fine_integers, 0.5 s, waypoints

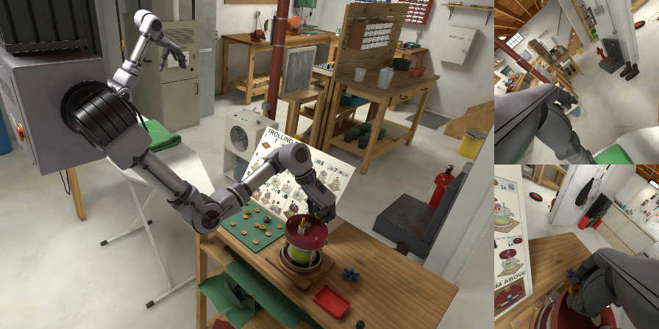R 557 -467 158, 0 1 -100, 37 -93 -1, 17, tips 15 31 124, 22 62 125, 5 63 125, -12 43 56, -28 40 51. L 593 425 416, 0 0 -100, -100 0 0, 96, tips 15 12 123, 26 -105 124, 5 -106 125, -16 -106 122, -40 -102 103. Base. Camera -188 -869 805, 61 61 -51, 73 -68 7
55697,-46674,15820,-30731,-5818,-28,1656,1468,3113,12395,2185,6247,12461,500,6290,12457,-1176,4274,5602,-2762,3960,5146,59252,42462,41556,-22207,22203,7,9600,1502,1200,12308,2592,-10543,12443,500,-10620,12530,-1612,-10637,12167,-3972,-10203,10318,0,0,0

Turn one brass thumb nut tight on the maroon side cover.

55726,-46694,15856,-31399,-82,48,1974,1429,2973,12414,2186,6363,12568,500,6390,12457,-1161,4246,5630,-2726,3908,5162,59272,42446,41532,-22213,22215,0,9600,1500,1194,12310,2592,-10540,12445,500,-10616,12531,-1612,-10637,12167,-3972,-10201,10319,7,-10,1
